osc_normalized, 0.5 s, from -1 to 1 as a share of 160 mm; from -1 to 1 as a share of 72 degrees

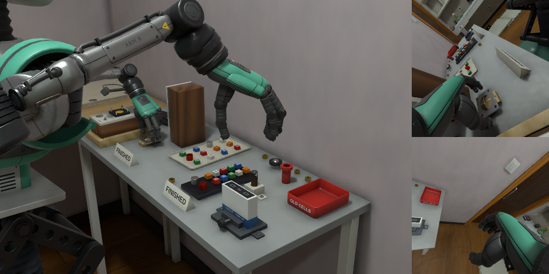R 261 -479 343, 1 -1 -100, 77 -63 1, 60, tips 15 9 124, 21 84 125, 4 84 125, -12 85 122, -27 87 109. L 571 259 37, 13 -2 -99, 14 99 0, 69, tips 15 -5 125, 24 -89 126, 6 -89 126, -10 -40 66, -22 -39 59. Base. Camera -293 -982 645, 62 68 -39, 73 -68 -3

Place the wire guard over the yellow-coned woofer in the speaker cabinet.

[0.000, 0.000, 0.000, 0.000, 0.000, 0.000, -0.26, 0.000, 0.000, 0.000, 0.000, 0.000, 0.000, 0.000, 0.000, 0.000, 0.000, 0.000, 0.000, 0.000, 0.000, 0.000, -0.001, 0.003, -0.071, 0.001, -0.005, -0.007, -0.19, 0.001, -0.040, 0.000, 0.000, 0.042, 0.000, 0.000, 0.049, 0.000, 0.000, 0.000, 0.000, 0.000, 0.000, 0.000, 0.000, 0.000, 0.000]
